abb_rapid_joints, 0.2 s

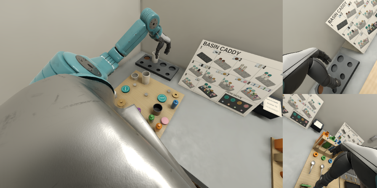R joints 26 57 0 123 53 -91 27, 461 -371 201, 1 0 -100, 100 0 1, 96, tips 15 -12 123, 21 106 124, 4 106 125. L joints 35 50 0 102 48 -89 11, 521 438 189, 0 0 -100, -100 -4 0, 66, tips 15 -6 125, 21 -87 126, 4 -87 125. Torso joints 314. Base. Camera 106 59 538, 32 47 -82, 83 -56 0
T_ROB_R: MoveAbsJ [25.8,56.9,0.3,123.5,52.7,-91.4,27.2], vmax, fine, tool0;
T_ROB_R: g_MoveTo 96.0;
T_ROB_R: Set_thumb [15.0,-12.0,123.1];
T_ROB_R: Set_index [21.2,105.6,124.3];
T_ROB_R: Set_middle [4.0,106.3,125.3];
T_ROB_L: MoveAbsJ [34.7,50.2,0.1,102.2,48.1,-88.9,11.1], vmax, fine, tool0;
T_ROB_L: g_MoveTo 66.0;
T_ROB_L: Set_thumb [15.0,-6.5,124.6];
T_ROB_L: Set_index [21.3,-87.5,125.7];
T_ROB_L: Set_middle [4.4,-87.4,125.5];
Set_torso [314.2];
Set_base [0.0,0.0,0.0];

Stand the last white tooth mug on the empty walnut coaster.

T_ROB_L: MoveAbsJ [20.7,51.9,8.8,112.4,48.4,-88.0,15.8], vmax, fine, tool0;
T_ROB_L: g_MoveTo 66.1;
T_ROB_L: Set_thumb [15.0,-5.8,124.6];
T_ROB_L: Set_index [21.3,-87.7,125.7];
T_ROB_L: Set_middle [4.4,-87.6,125.5];
